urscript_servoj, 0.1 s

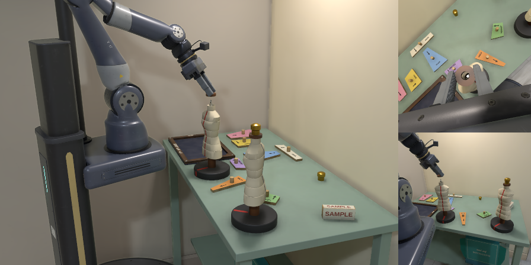R joints 9 -14 126 149 -43 56, 328 -121 308, 39 -42 -82, -73 -69 0, 32. Torso joints 487. Base. Camera -508 -1314 638, 52 79 -31, 83 -56 -2
servoj([0.1558, -0.2367, 2.2060, 2.5989, -0.7455, 0.9824])
rq_move(180)
set_torso([0.487])
set_base([0.000, 0.000, 0.0000])

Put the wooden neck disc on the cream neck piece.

servoj([0.1512, -0.2132, 2.2301, 2.5651, -0.7113, 1.0334])
rq_move(252)
